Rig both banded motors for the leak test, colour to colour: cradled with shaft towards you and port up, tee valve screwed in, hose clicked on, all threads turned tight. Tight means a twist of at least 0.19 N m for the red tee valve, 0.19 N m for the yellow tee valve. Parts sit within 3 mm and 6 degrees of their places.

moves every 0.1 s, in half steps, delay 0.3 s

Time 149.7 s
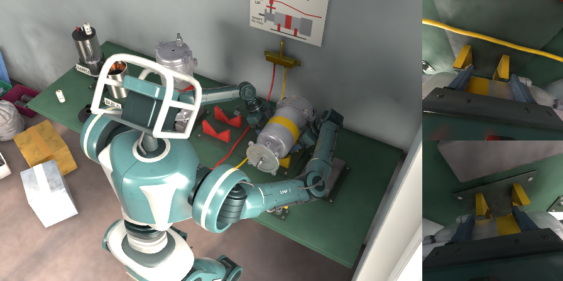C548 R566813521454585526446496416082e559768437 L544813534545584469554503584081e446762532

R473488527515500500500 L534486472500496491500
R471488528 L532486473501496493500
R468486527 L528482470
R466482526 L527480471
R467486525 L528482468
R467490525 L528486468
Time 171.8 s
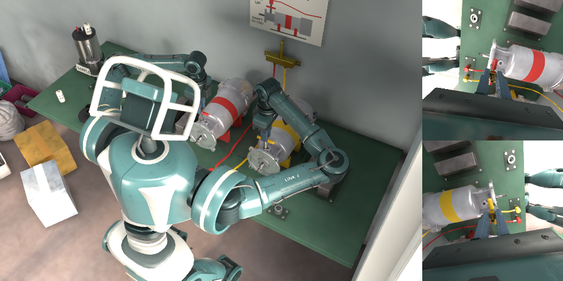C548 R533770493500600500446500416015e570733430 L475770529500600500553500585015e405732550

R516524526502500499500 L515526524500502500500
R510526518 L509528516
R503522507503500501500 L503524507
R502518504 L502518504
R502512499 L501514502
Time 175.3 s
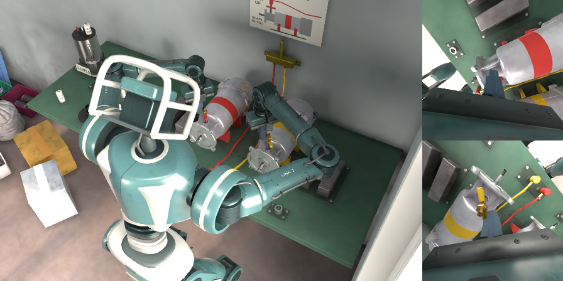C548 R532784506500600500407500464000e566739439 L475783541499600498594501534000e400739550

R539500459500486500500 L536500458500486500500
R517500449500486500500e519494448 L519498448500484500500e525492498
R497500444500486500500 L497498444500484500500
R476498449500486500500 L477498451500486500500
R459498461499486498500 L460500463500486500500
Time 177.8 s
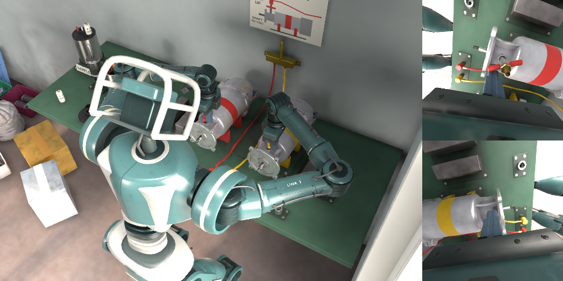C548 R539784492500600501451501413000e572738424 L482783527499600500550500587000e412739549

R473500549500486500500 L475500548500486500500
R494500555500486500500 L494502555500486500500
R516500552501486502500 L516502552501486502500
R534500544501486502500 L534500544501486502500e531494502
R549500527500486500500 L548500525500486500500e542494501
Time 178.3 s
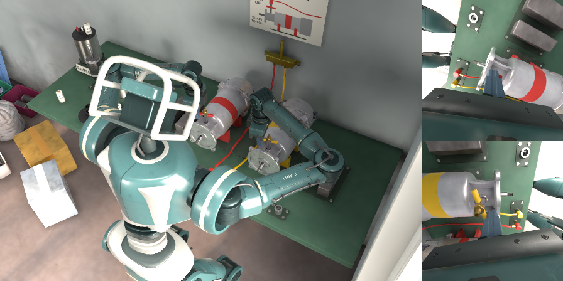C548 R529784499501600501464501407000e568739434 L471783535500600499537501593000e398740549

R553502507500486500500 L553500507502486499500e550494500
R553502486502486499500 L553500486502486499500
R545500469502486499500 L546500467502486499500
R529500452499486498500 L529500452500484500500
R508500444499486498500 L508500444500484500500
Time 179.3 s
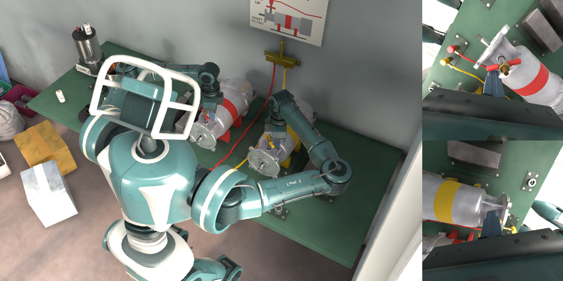C548 R542784494500600501491501400000e571739425 L485783529500600499510501600000e413739549

R455496526500486500500 L455498526498488501500
R472484521500492500500 L472484521500492500500
R491472510500498500530 L491470508500496500530e489478500
R502470505 L502468505
R505474511 L505474511
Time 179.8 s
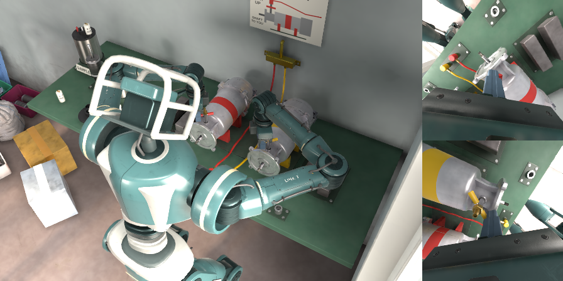C548 R529783495500600501504501400000e570738430 L472783530500600499497501600000e401740550

R505484515 L505486515
R507492516 L508492518
R516498512 L519496514
R527500508 L527500508
R530500504 L529502502
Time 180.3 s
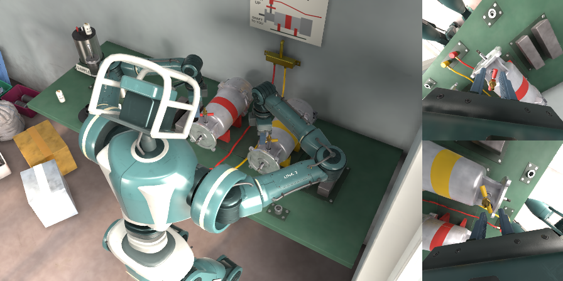C548 R530777497500600501504501400026e569735433 L472776533500600499496501600030e400736550

R525500502 L524500500
R513500501 L513500501
hold
hold
R502506499500498500500 L502506499500502500500
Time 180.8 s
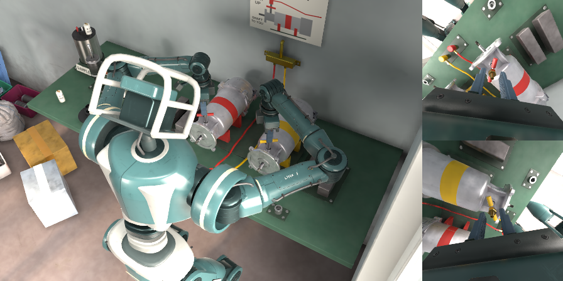C548 R536777499500600501504501400030e569735432 L478776535500600499496501600030e406736550

R503512501497496499500 L502512499
R503514501497494499500 L502514499502502499500
R501512502 L500512500
R500506500500498500500 L499508498
R500502500 L499504498501502502500
hold
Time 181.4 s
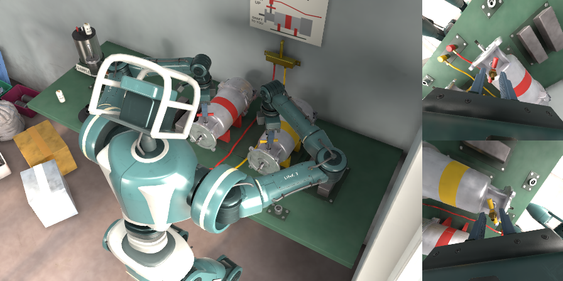C548 R537779499500600500507500400030e569735432 L479778535500600500498500600030e407737550

R500500500500500500470 L500500500500500500470
hold
hold
hold
hold
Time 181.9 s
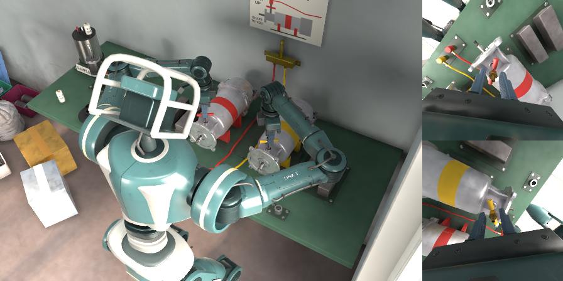C548 R537779500500600500508500400027e569736432 L479779534500600500499500600030e407737550

hold
R500500500500506500500 L499500498500506500500
R500500500500534500500 L499500498500530500500
R500500500500564500500 L499500498498556501500
R500500500502576499500 L499500498498568501500
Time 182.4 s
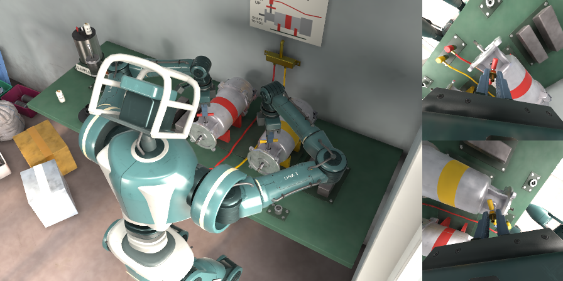C548 R537779499500600500508500400015e569736432 L479779535500600501498499600015e407737550

R500500500502574499500 L499500498498568501500
R501500502500554500500 L499500498498550501500
R501500502502530499500 L499500498498528501500
R501500502502516499500 L499500498498514501500
hold
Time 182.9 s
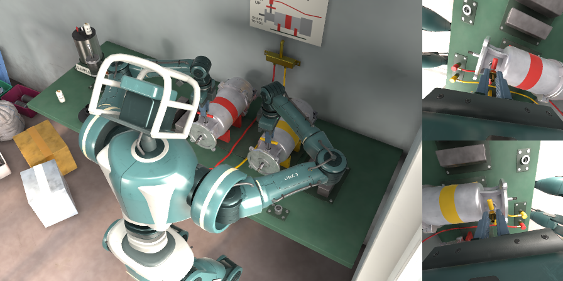C548 R537779499500600500452500412015e569736432 L479779535500600501548499588015e407738550

hold
L499500498498504501510
L499500498498504501509
hold
hold
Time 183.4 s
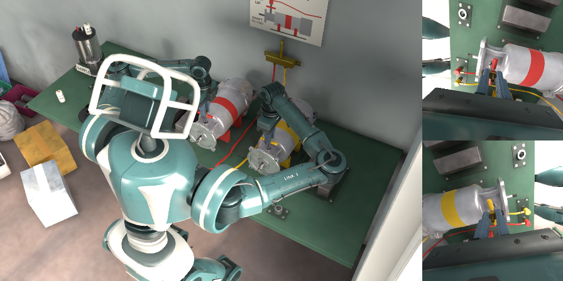C548 R537779499500600500445500417015e569737432 L479779535500600501554499584015e407738550

L500498500500500500518
L501488497500498500500
L501476493500494500500
Re500502500 L501464478500480500500e506476499
Re500492500 L500458456500466500500e514466498
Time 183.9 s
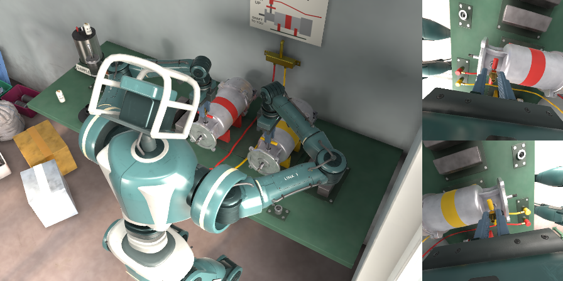C548 R537779499500600500445500417015e569737432 L479779534500600500555500583030e407738550

L501468428500450500500e516454497
L503486407500436500500e531464495
L504508400500430500500e541486495
L505532402498430501500e549496492
L505556413498430501500e551512491
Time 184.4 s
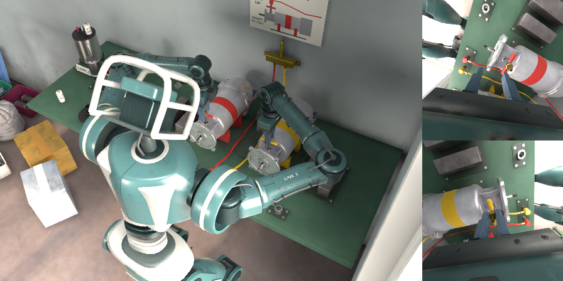C548 R537779499500600500445500417015e569736432 L479770521500600501526500596042e410730549

L508570424499428498500e547528493
L508586440499428498500e541538493
Re501500502 L507596456498428501500e535558491
L507598471498432501500e521570493
L505590482499438498500
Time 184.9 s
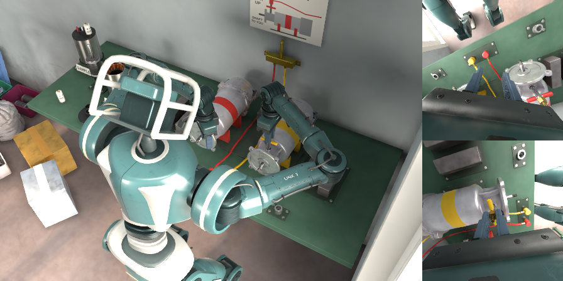C548 R537779499500600500445500417015e569736432 L480781499500600501467499594042e423731547

L501568493499454498500
L499544498500472500500
L500520500500486500500
hold
hold
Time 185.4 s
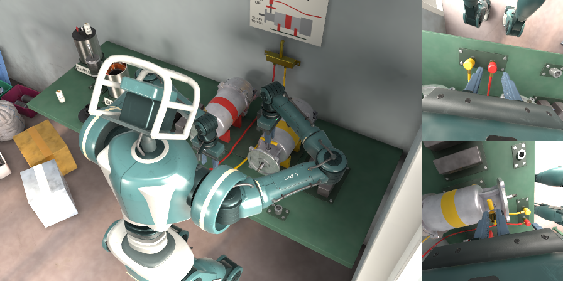C548 R537779499500600500445500417015e569736432 L482805491500600499420500560042e429746545

hold
hold
L501498502
hold
L501500502
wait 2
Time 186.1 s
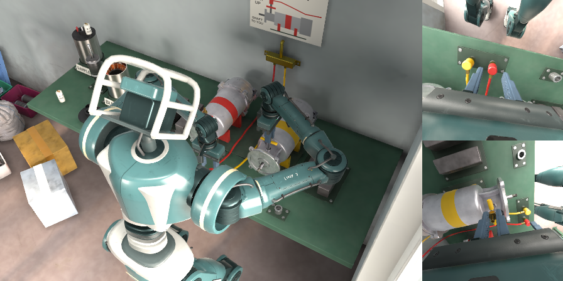C548 R537779499500600500445500417015e569736432 L482808492500600499417500555042e428748545

L502516504500498500500
L502534505
L500544504502498499500
L499546503
L501538502
L500528500
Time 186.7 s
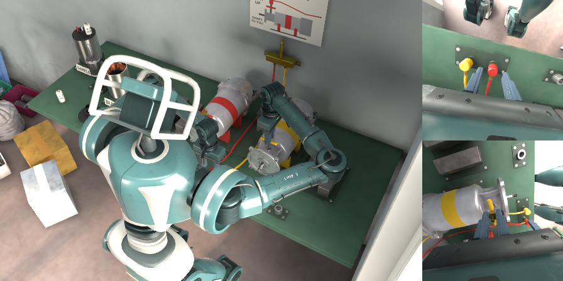C548 R537779499500600500445500417015e569736432 L482811492500600499416500555042e428750544

L500514500
L500506500
hold
L500500500501500502460
L500500500501500502460
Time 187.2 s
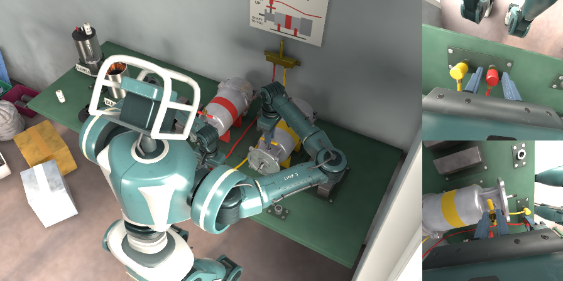C548 R537779499500600500445500417015e569736432 L482820493500600500416500554042e428755543

L500500500500500500460
hold
hold
hold
hold
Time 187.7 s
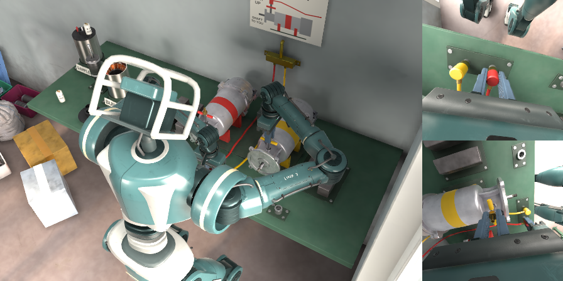C548 R537779499500600500445500417015e569736432 L482820493500600500416500554023e428755543

hold
L500490500
L501476502
L501452502e504470505
R501500502500502500510 L502430504e503458507
R501500502500502500509 L502412505e501452508
R498498501500502500522 L502400510e496442511
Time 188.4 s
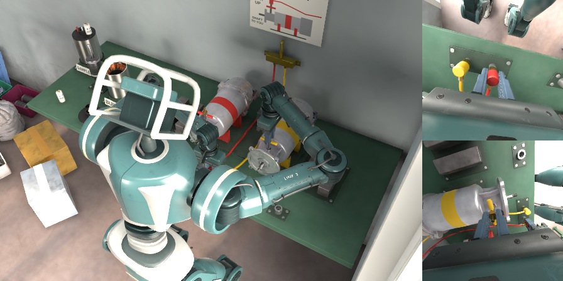C548 R537779499500600500445500417015e569736432 L482817493500600500416500554023e428754544

R497488499500504500500 L500396515498500501500
R494476496500506500500 L499398522
R478466490499518498500 L498404531
R459460481499534498500 L497408543
R435468472500550500500 L497416558
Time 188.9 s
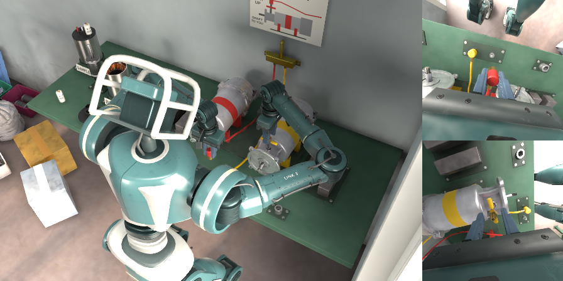C548 R537778499500600500443500418042e569735432 L482790495500600500416500554023e427739546

R415486465502562499500 L496428571
R408512464500568500500 L493446584
R409534466501570502500 L491462594
R415556471501572502500 L492482595
R427570477501572502500e484522533 L492494591
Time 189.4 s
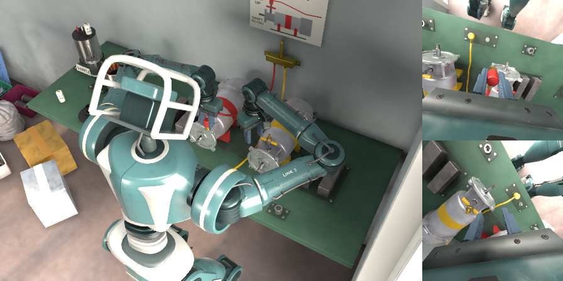C548 R520771492501600500414501449042e568731435 L482767511500600499416500554023e419728548

R443584484499572503500 L494502570
R457594491499570503500 L496504545
R472596495501566502500 L498504520
R482590499500560500500
R491566500500546500500
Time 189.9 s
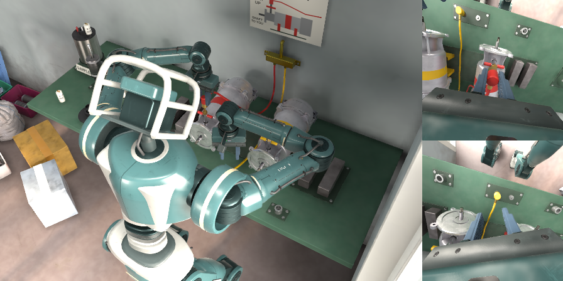C548 R500790486501600500401501515042e563737444 L479764533500600499416500554023e409728549

R497540499501528502500
R500518500501514502500
R500506500
hold
hold
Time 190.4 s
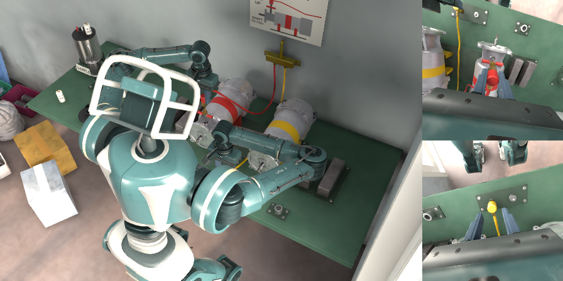C548 R497808486500600500416500554042e560749446 L479764535500600500416500554023e408728549

R500516500500498500500
R501532497
R501542497502498499500
R500544500502498499500
R500536500
R499528498e496506502
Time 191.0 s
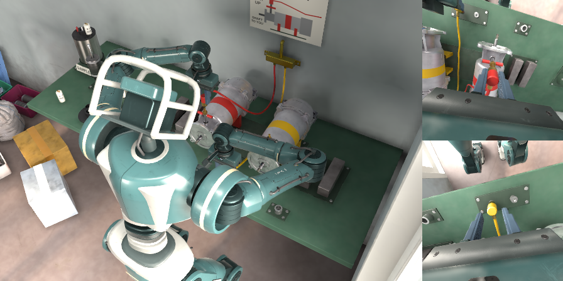C548 R497811486500600500416500555042e560752446 L479764535500600500416500554023e408728549

R500514500e497498503
hold
hold
R500500500500500500460
R500500500500500500460
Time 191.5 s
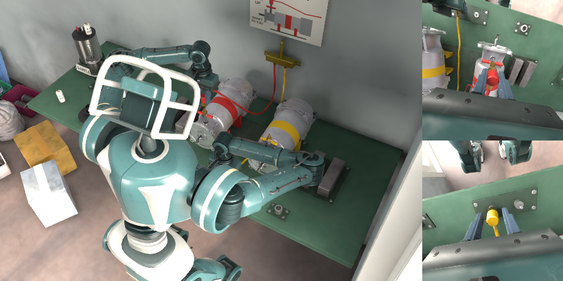C548 R497821486501600500416500554042e559755445 L479764535500600500416500554023e408728549

R500500500500500500460
hold
hold
hold
hold
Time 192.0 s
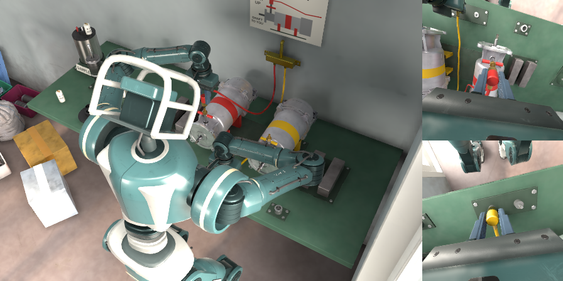C548 R497821486501600500416500554024e559755445 L479764535500600500416500554023e408728549

hold
R500490500
R500476500
R502452499
R502430499
R505414502
R508404503
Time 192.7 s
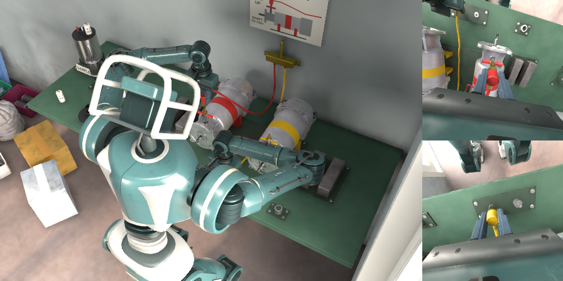C548 R497819486501600501416500554023e560754446 L479764535500600500416500554023e408728549

R515398504
R520398506
R530402509
R539408514497500499500
R553416521
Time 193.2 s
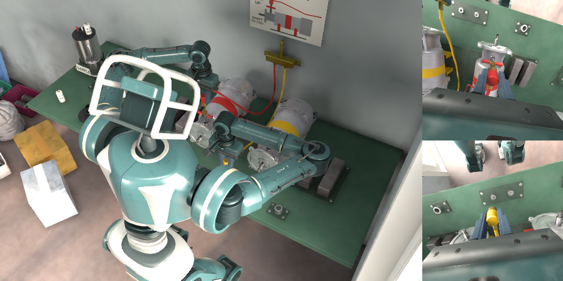C548 R498797486500600501416500554023e562742445 L479764535500600500416500554023e408728549

R568428525e513458470
R578448529e514470468
R589464533e512466467
R591482534e511476469
R584494533e508494479
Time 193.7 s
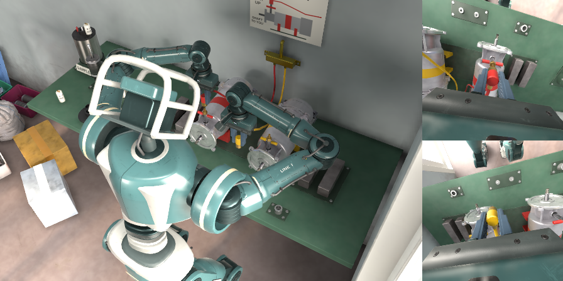C548 R511769491500600499416500554023e565729440 L479764535500600500416500554023e408728549

R563502525e504500489
R542504516e502500495
R521502508e501502497
R505500502e500502500
hold
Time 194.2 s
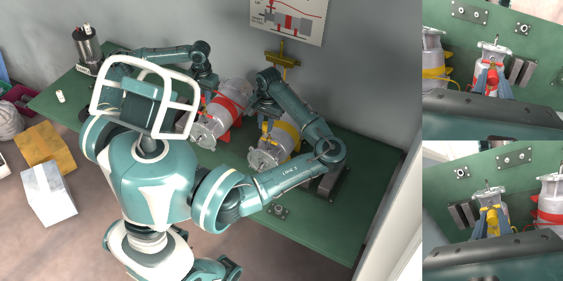C548 R534764499499600499416500554023e568725433 L479764535500600500416500554023e408728549

hold
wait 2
R499506498 L500506500
R499512498 L500512500
R499516498 L500516500e494498501
R499518498 L499518498e494500501
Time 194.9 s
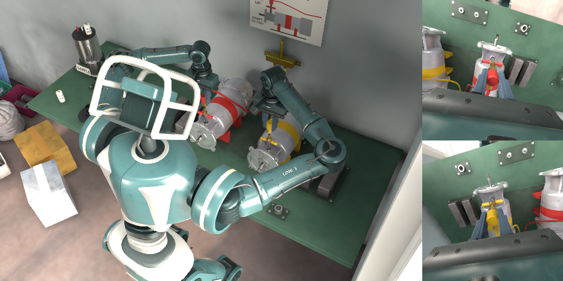C548 R536764500500600500416500554023e568725433 L479764535500600500416500554023e408728549

R499518498 L499518498
R500516500 L500518500
R500512500 L500514500
R500510500 L500512500
R500506500 L500506500
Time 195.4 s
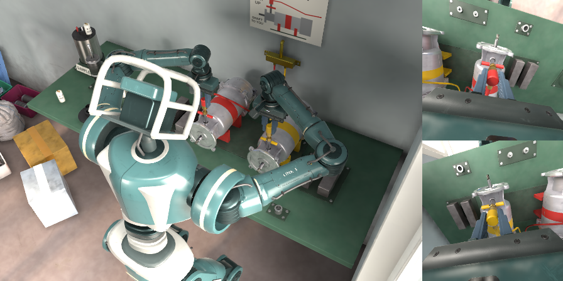C548 R536768499500600500416500554023e568727433 L479768534500600500416500554023e407729549

L500502500
hold
hold
R500506500 L500506500
R500512500 L500512500
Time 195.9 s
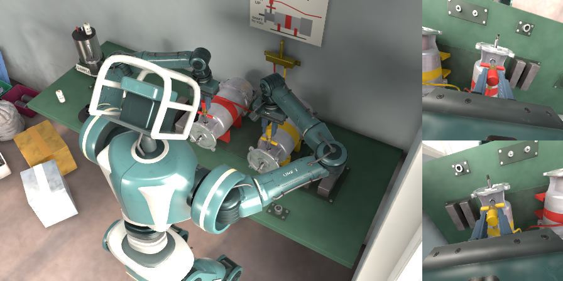C548 R536771499500600500416500554023e569728433 L479771534500600500416500554023e407730550

R500520500 L500520500
R498524501 L500524500
R498532501 L500534500
R500540500 L500542500
R500544500 L500544500
hold
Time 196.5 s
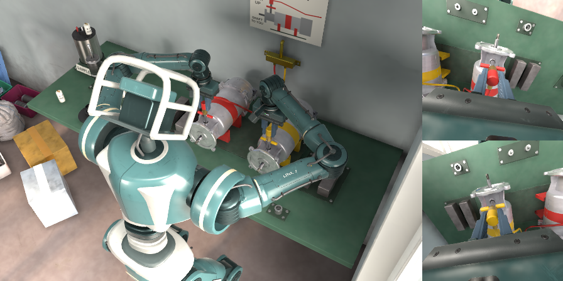C548 R536772499501600501416500554023e569729432 L479772534501600501416500554023e406731550

R498528501 L502530499
R498514501496500502500 L500514500
R498506501 L500506500
R498498501 L500498500
R497496499 L502496499
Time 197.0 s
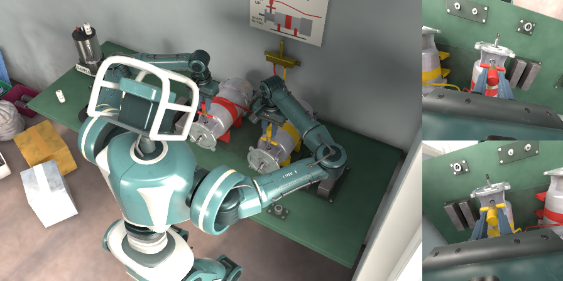C548 R536773499500600501416500554022e569730432 L479773534501600501416500554023e407732550

hold
hold
R500500500500500500500 L500500500500500500500
hold
hold
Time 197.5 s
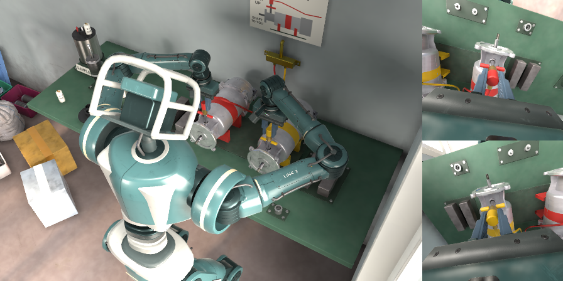C548 R536773499500600501416500554022e569730432 L479773534500600501416500554023e406732550

hold
R500500500500500500512 L500500500500500500511
hold
hold
hold
R500494500498500501525 L500494500498500501526
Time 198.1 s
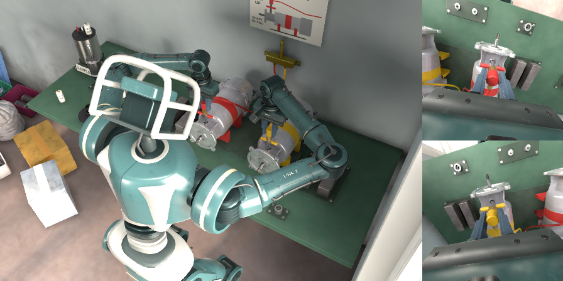C548 R536773499500600501416500554029e569730432 L479773534501600501416500554031e406732550

R498480501 L500480500
R500460496 L496460500498500501500
R510436483 L481436502e485456496
R522428464e504454465 L460426502e464448494
R533440440e512456438 L432438504e432450488
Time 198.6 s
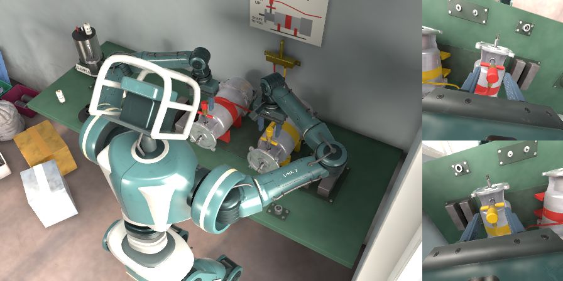C548 R536769499500600500416500554057e569729433 L479770534500600500416500554056e407731550

R537458429497500499500e514476426 L419458505e418466488
R534478437e511484434 L429476503
R523492457e505486452 L452492501
R509498481 L479498503
R503500497500500500500 L495500502
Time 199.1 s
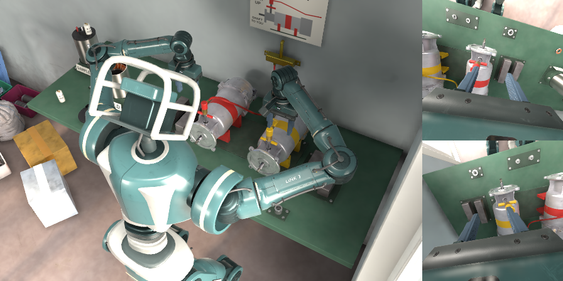C548 R544754486500600500416500554059e571720420 L464754535500600500416500554060e393719547

hold
R500502500
hold
hold
hold
L502502499
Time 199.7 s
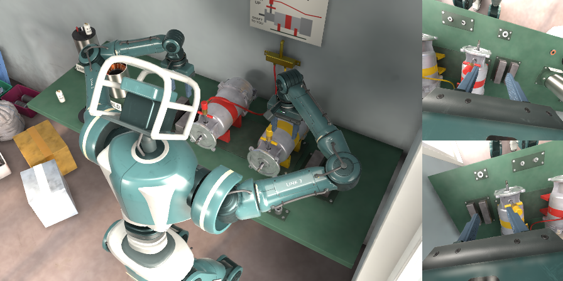C548 R546753482500600500416500554059e571718414 L459753536500600500416500554060e387720546

hold
hold
hold
hold
hold
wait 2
